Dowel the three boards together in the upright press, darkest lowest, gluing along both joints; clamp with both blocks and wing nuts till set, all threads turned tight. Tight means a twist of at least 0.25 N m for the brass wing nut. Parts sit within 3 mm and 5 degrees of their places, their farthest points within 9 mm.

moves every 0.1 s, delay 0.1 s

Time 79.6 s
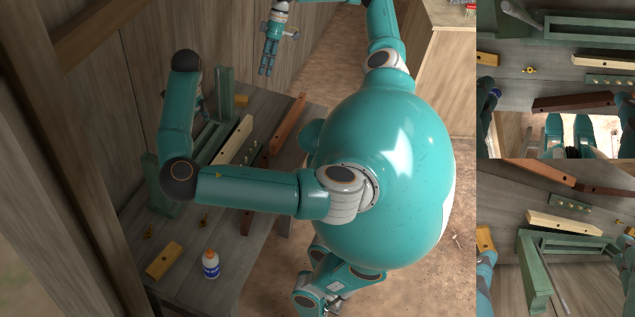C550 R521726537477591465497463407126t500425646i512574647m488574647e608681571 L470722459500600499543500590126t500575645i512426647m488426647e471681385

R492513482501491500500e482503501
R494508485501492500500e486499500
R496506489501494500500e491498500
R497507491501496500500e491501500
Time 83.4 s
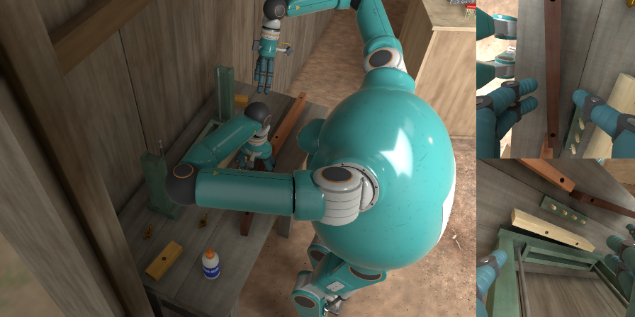C550 R517735528483592464513466407109t500436646i512563647m488563647e599682572 L513762457500600500404500529038t500528646i512473647m488473647e471697394

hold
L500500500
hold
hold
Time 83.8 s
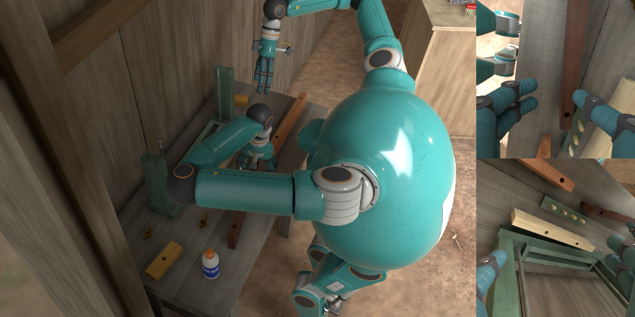C550 R517735528483592464513466407109t500436646i512563647m488563647e599682572 L514763457500600500403500526038t500528646i512473647m488473647e471698395

L496504496i500501500m500501500
L491508491
L487513485500501499500
L484516482i500501500m500501500
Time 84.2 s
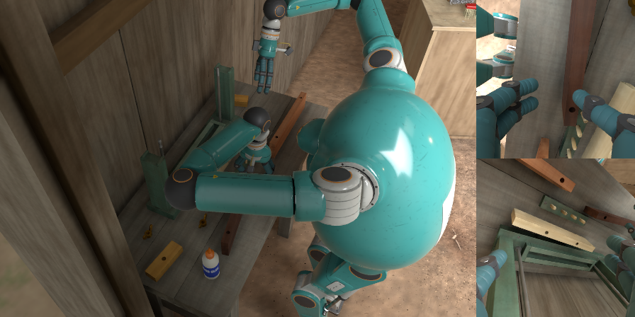C550 R517735528483592464513466407109t500436646i512563647m488563647e599682572 L511765455500600500403500526037t500528646i512473647m488473647e471699392

L484518482
L486519484
R500500500 L491521490
L496521497t500495500i500505500m500505500
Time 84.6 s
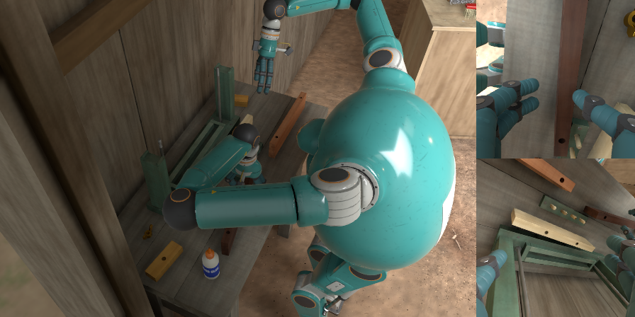C550 R517735528483592464513466407109t500436646i512563647m488563647e599682572 L505773447501600500404501527037t500528646i512474647m488474647e470702381

L499518500
L501514500t500500499i500506500m500506500
L500507500t500502500i500506500m500506500
L500502500501500500500i500506500m500506500
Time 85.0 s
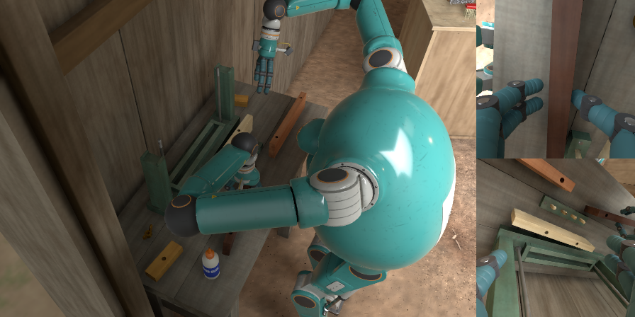C550 R517735528483592464513466407109t500436646i512563647m488563647e599682572 L505780447501600500404501527029t500525645i512479647m488479647e471707380

Li500506500m500506500
Li500506500m500506500
Li500506500m500506500
Li500506500m500506500
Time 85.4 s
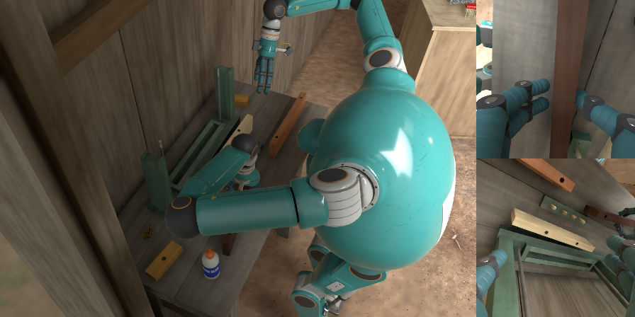C550 R517735528483592464513466407109t500436646i512563647m488563647e599682572 L505781447501600501404500527024t500527646i512486647m488486647e471707380

Li500506500m500506500
Li500506500m500506500
Lt500498499i500502499m500502499
Lt500482494i500511494m500511494
Lt500467486i500521488m500521488
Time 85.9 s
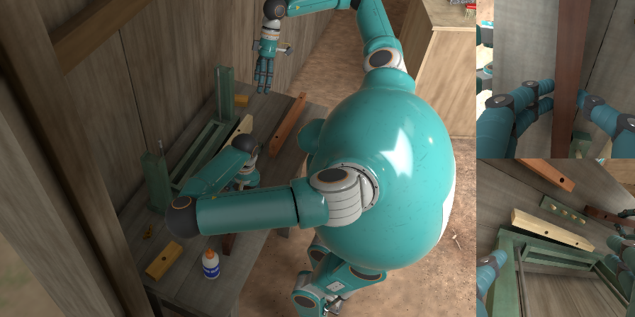C550 R517735528483592464513466407109t500436646i512563647m488563647e599682572 L505780447501600501404500527019t500528646i512492647m488492648e471707380

L500494500t500459478i500529482m500529482
L500485501t500461479
L498476509500502500500i500530482m500530482e497482508
L496468518500504500500
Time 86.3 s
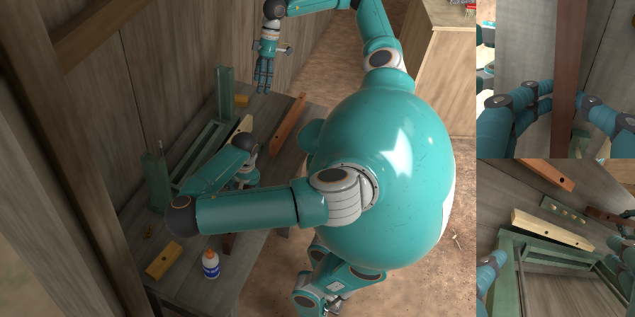C550 R517735528483592464513466407109t500436646i512563647m488563647e599682572 L505778447501600501404500527015t500524645i512492646m488492646e471706380

L493463528499506499500
R500500500 L490462536499507498500
L487464540500507498500
L483467541500507499500
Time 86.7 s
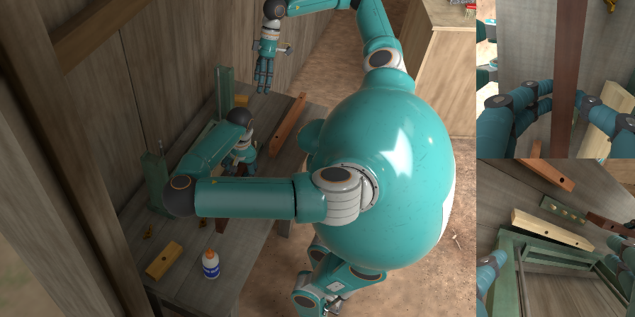C550 R517735528483592464513466407109t500436646i512563647m488563647e599682572 L502763458503600500406502534015t500524645i512492646m488492646e470697389

L475475540500505499500
L468485540500504500500
L461496538
L457504535
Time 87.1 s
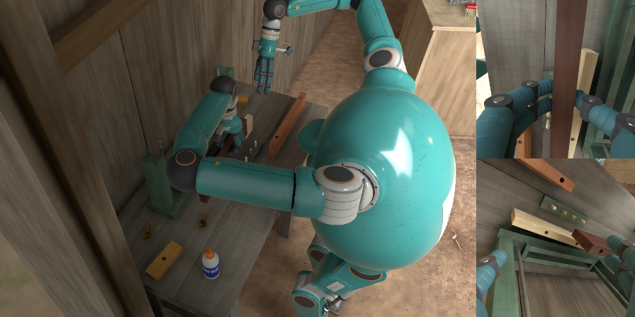C550 R517735528483592464513466407109t500436646i512563647m488563647e599682572 L492753476505600499409505542015t500524645i512492646m488492646e472692402

L455508533501500501500
L455510531
L460513528
L466516524
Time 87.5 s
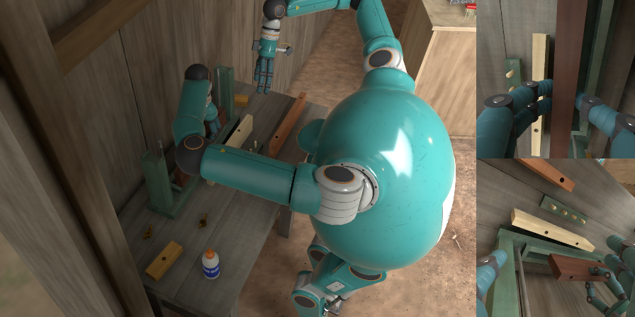C550 R517735528483592464513466407109t500436646i512563647m488563647e599682572 L476755489505600499410505543015t500524645i512492646m488492646e476694415

L479516514
L492514505i500532480
L497509499
L499504498
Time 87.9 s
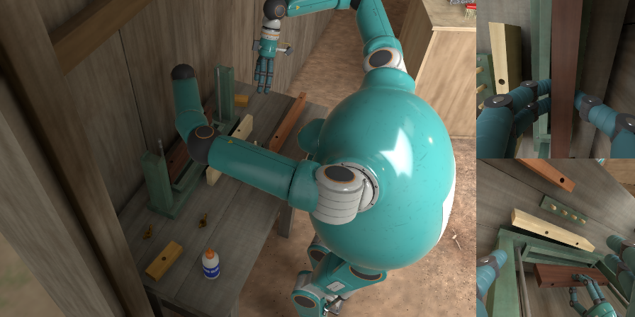C550 R517735528483592464513466407109t500436646i512563647m488563647e599682572 L465762497505600499410505542015t500524645i512492647m488492646e481698424

hold
hold
L505501502499501503500
L511503505498501507500
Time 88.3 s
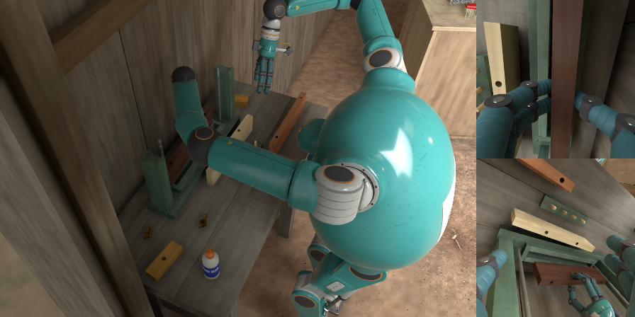C550 R517735528483592464513466407109t500436646i512563647m488563647e599682572 L465764497505600500410504543015t500524645i512491647m488492646e481698424

L516504508498502509500
L515504508498502508500
L509504505
L502505502
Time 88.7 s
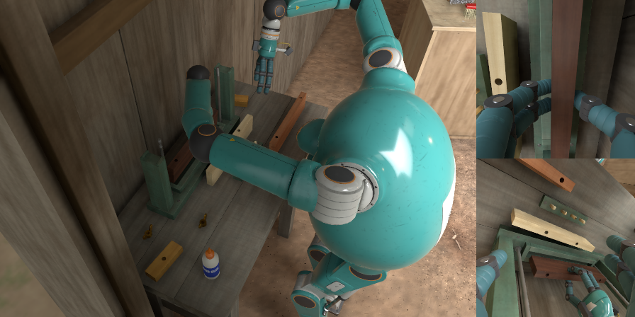C550 R517735528483592464513466407109t500436646i512563647m488563647e599682572 L470766500494600497411496545015t500524645i512491647m488492646e482698427

L501504501
L503503501499500499500
L502502502498500497500
L500502503498499494500
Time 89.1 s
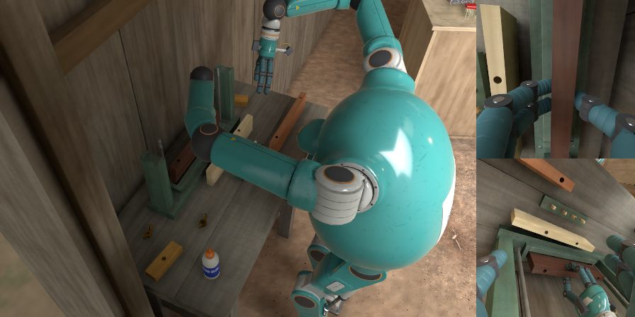C550 R517735528483592464513466407109t500436646i512563647m488563647e599682572 L471767501494600497411496546015t500524645i512491647m488492646e483699428

L499503502499499494500
L498504500500500495500
L498504499500501496500
L498504499500500497500
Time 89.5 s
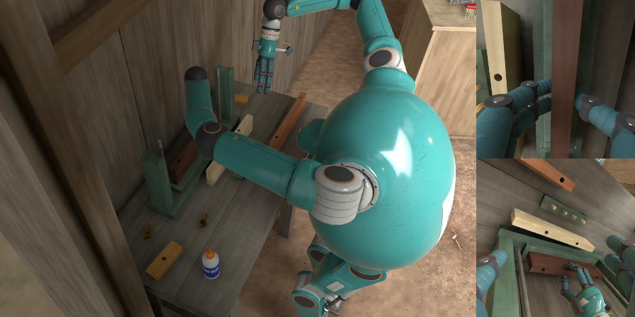C550 R517735528483592464513466407109t500436646i512563647m488563647e599682572 L471769501501600495411503545015t500524645i512491647m488492647e485701431

L497505499500500498500
L497506499
hold
L498500500
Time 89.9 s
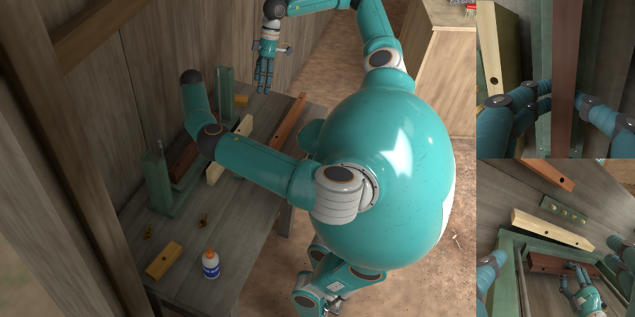C550 R517735528483592464513466407109t500436646i512563647m488563647e599682572 L469772501505600495411507545015t500524645i512491647m488492646e486703431

hold
hold
hold
L501500500500500501500
L502502500
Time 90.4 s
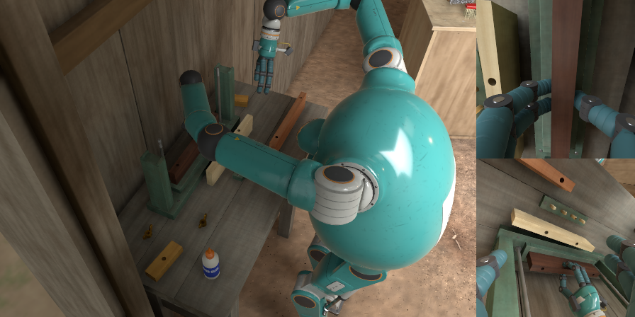C550 R517735528483592464513466407109t500436646i512563647m488563647e599682572 L469772501505600495411507545015t500524645i512491647m488492646e486703432

L501504500500500501500
L501504500
L500504500
L500505500
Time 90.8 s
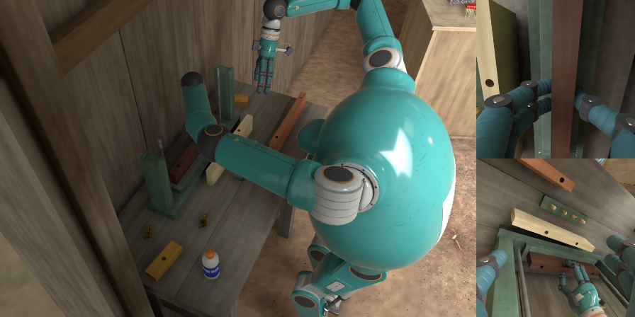C550 R517735528483592464513466407109t500436646i512563647m488563647e599682572 L470773501504600495411506545015t500524645i512491647m488492646e486703431

L500499500
hold
hold
hold
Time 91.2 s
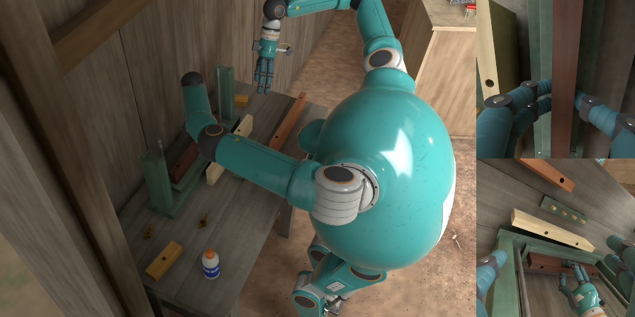C550 R517735528483592464513466407109t500436646i512563647m488563647e599682572 L469773501504600495411506545015t500524645i512491647m488492646e486703432

L501499500
hold
L500500500t500468485i500528483m500526485
L500501500t500486495i500513494m500512495
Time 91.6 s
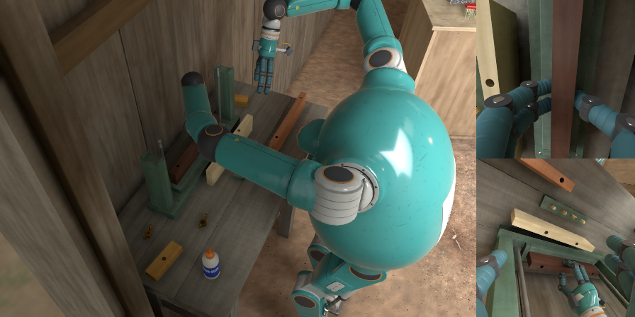C550 R517735528483592464513466407109t500436646i512563647m488563647e599682572 L470773501504600495411506545015t500524645i512491647m488492646e486703432

Lt500501500i500499500m500499500
R500500500 Lt500501500i500498500m500498500
Lt500502500i500497500m500497500
Lt500503500i500496500m500496500
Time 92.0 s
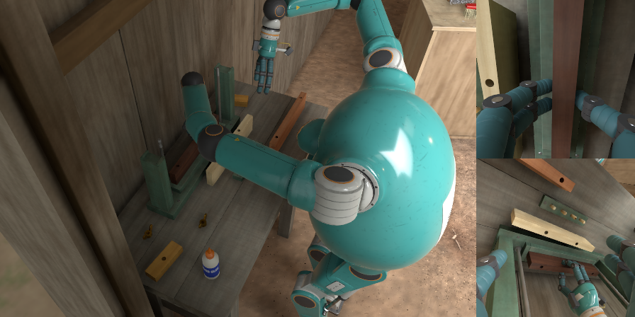C550 R517734528483592464513466407109t500436646i512563647m488563647e599682572 L470773501504600495411506545019t500526645i512490647m488491647e486703432

Lt500510500i500484500m500483500
L501493500t500520500i500475500m500474500
L501483500t500516501i500477500m500477500
L500477500t500507500i500486499
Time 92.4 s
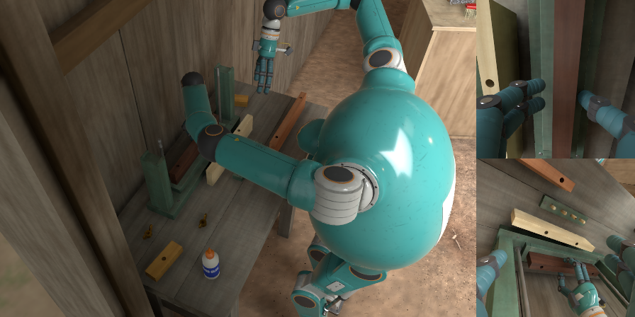C550 R517735528483592464513466407109t500436646i512563647m488563647e599682572 L470773501504600495411506545043t500537645i512476647m488476647e486703432

L499477500t500498500
L500485500t500495500
Lt500495500i500499500
Lt500497500
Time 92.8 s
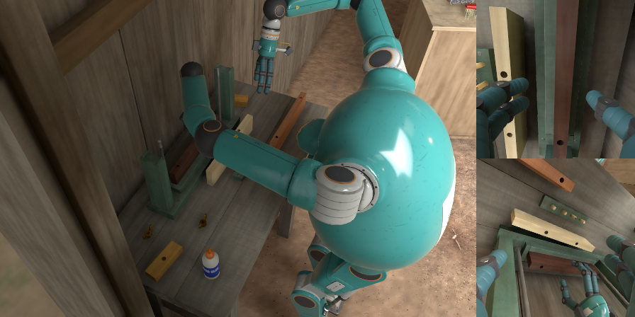C550 R517734528483592464513466407109t500436646i512563647m488563647e599682572 L470764501504600495411506545062t500542645i512463646m488463647e485698431

hold
L500500499
L501497488503499500500
L502493472506497499500
L503490458509496499500
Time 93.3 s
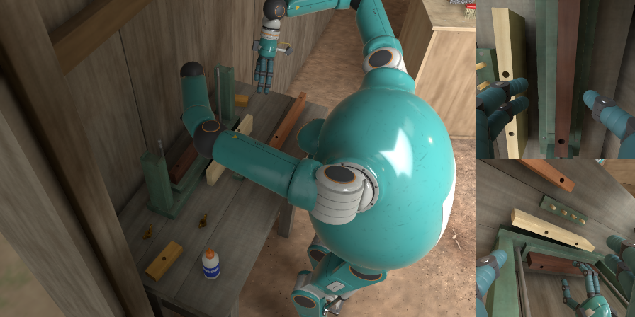C550 R517735528483592464513466407109t500436646i512563647m488563647e599682572 L470764500504600497411505545060t500539645i512462647m488462647e482698427

L505488451510495498500
L506487447510494498500
L506487446511494498500
L506487445511495498500
